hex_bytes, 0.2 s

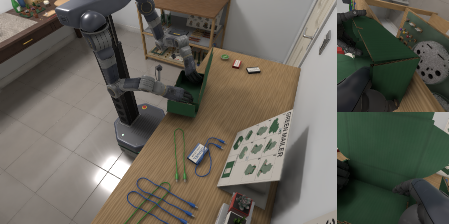R 31 792 759, 26 87 42, 94 -13 -32, 96, tips 8 -24 116, 21 103 125, 4 110 125, -12 116 118, -31 112 97. L 143 819 930, 68 72 -10, 32 -18 93, 9, tips 14 -44 124, 21 -69 125, 4 -66 125, -13 -64 121, -28 -65 109. Base. Camera 848, -4 77 63, 100 5 0

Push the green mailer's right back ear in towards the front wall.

7F57FB81C7CA8027E60008008008007FF8417E6800800800800800800800800800800800800800800800F0C800800800800800800800800800800800800800800800800800800
